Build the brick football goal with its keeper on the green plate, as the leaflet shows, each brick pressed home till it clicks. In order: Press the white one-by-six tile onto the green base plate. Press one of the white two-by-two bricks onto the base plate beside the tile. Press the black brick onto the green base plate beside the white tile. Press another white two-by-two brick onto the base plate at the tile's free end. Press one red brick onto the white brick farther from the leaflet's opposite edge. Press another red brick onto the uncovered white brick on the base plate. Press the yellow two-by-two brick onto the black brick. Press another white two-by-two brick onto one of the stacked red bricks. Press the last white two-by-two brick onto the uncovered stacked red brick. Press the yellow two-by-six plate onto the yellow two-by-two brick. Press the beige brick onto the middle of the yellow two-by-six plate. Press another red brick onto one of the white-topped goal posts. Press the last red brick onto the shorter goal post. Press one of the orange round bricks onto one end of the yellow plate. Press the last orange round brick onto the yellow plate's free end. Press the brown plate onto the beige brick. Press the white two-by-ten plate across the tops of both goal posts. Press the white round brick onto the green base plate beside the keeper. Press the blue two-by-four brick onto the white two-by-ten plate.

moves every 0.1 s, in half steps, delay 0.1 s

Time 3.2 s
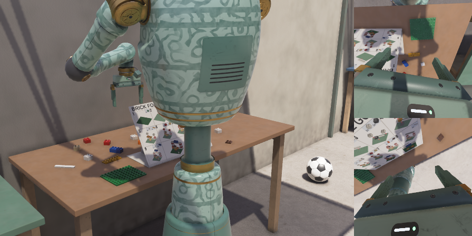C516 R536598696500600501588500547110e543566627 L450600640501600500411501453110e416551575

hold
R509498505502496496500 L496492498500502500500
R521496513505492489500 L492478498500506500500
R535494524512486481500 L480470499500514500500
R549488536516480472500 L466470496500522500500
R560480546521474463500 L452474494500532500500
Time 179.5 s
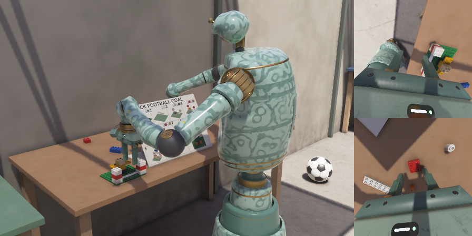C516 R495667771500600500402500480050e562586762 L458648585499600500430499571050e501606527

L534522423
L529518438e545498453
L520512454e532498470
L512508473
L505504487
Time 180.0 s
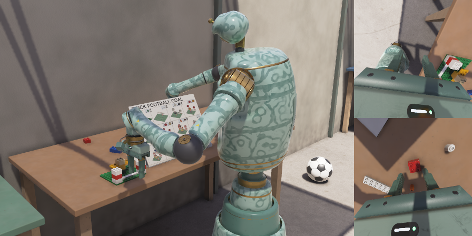C516 R495667771500600500402500480050e562586762 L464652570500600500430499571050e512605516

hold
hold
R498506492
R498512482
R498514482502502500500
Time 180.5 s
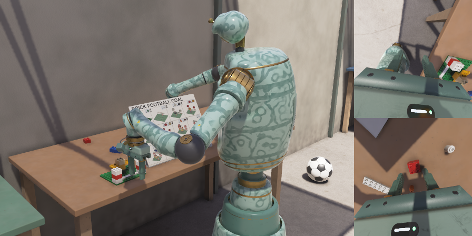C516 R495668770500600500402500480050e562586762 L465652569500600500430500571050e513605515

R497516486
R498522492500500500500 L502498500
R502526498
R500520500
R500512500
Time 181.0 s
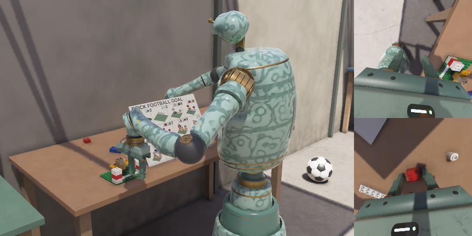C516 R494674768500600500402500481050e560589761 L465652569500600500430500571050e513604515

hold
hold
R500500500500500500471
hold
hold
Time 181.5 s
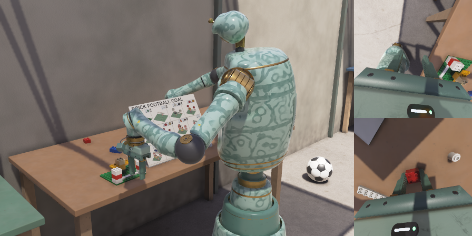C516 R494675768500600500402500481031e559590760 L465652569500600500430500571050e513604515

hold
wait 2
R502482500
R502464500
R500444498
R499426496
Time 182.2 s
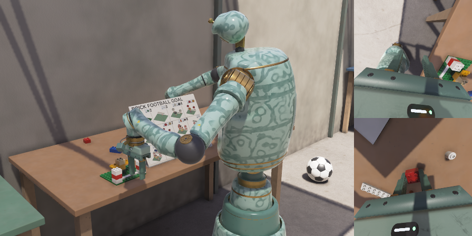C516 R494670768500600500402500481031e561588761 L465652569500600500430500571050e513604515

R498410492
R496398484500498500500
R495396477500496498500
R493398471500496498500
R489400461500496498500e497466503
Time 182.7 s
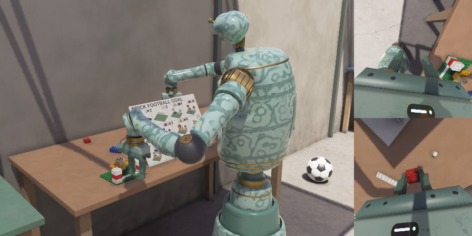C516 R493641762500600501402500479031e565577764 L465652569500600500430500571050e513604515

R490404455500494498500e488466501
R488408447500492498500
R486414440498492500500
R482422430498492500500
R481428424500492498500
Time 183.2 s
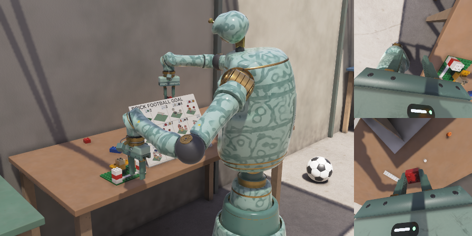C516 R490619749499600500404499473031e562571764 L465652569500600500430500571050e513604515

R482436418500490498500
R481444414500490500500
R480454412500490500500
R479460408498488498500
R478468404498488498500
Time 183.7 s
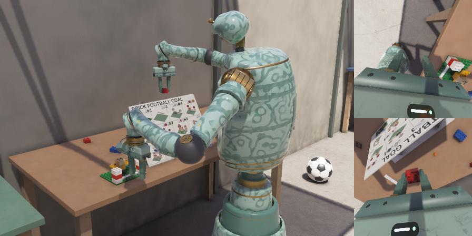C516 R484602724500600501407500463031e545562758 L465652569500600500430500571050e513604515

R478476404500488500500
R478482404500488500500
R478488402498488500500
R478496400498488500500
R478502400498490500500
